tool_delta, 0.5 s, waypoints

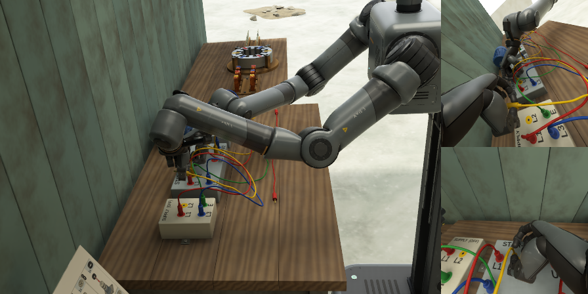R -161 727 1263, -5 76 -64, -96 14 24, 4, tips 17 32 108, 25 61 109, 6 44 75, -13 40 67. L -163 663 1111, 1 100 3, 12 3 -99, 0, tips 15 -34 107, 25 -55 109, 6 -45 63, -14 -42 57. Base. Camera 814, -5 47 88, 100 10 0

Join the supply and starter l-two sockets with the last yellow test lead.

R500500500500500500501t500500500i500500500m500500500r500500500 L500501500t504488495i499512493m500500501r500501500
